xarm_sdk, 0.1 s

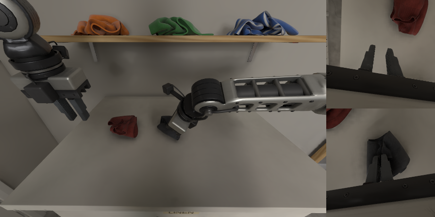R 463 -31 842, 52 30 -80, 80 -50 33, 5. L 381 225 941, 18 0 -98, -1 -100 0, 24. Base. Head 0 32. Camera 129 0 1119, 85 0 -53, 0 -100 0
right.set_servo_cartesian([463.3, -30.5, 841.5, 157.5, -30.0, 70.0])
right.set_gripper_position(37)
left.set_servo_cartesian([380.9, 224.5, 941.0, 179.9, -10.5, -0.5])
left.set_gripper_position(187)
base.move(0.0, 0.0, 0.0)
head.move(-0.1, 32.1)

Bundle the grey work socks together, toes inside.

right.set_servo_cartesian([462.8, -30.7, 839.2, 157.6, -29.9, 69.9])
right.set_gripper_position(34)
left.set_servo_cartesian([381.2, 224.3, 940.8, 179.9, -10.4, -0.5])
